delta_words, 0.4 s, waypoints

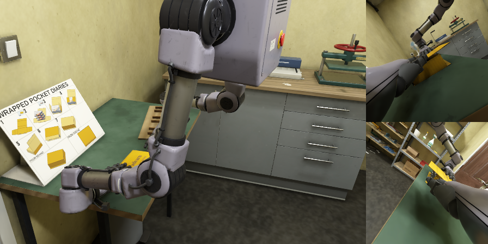R -67 683 1087, -8 97 -23, -32 -24 -92, 29, tips 56 104 75, 30 143 97, 5 153 102, -20 145 97, -44 121 86. L -211 683 802, 25 87 43, -24 49 -84, 30, tips 55 -104 74, 30 -143 97, 5 -154 101, -20 -146 96, -44 -123 85. Base. Camera 1518, 1 44 90, 100 -3 0

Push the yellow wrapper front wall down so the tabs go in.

R right 16 up 21 near 15 tipnear 3 cw 3 tipleft 1 close 1t501500500i500500501m500500500r501499501l500499500 L right 1 down 1 tipaway 0 close 1t500500500i500502502m500501501r500502502l500499500 B500500500
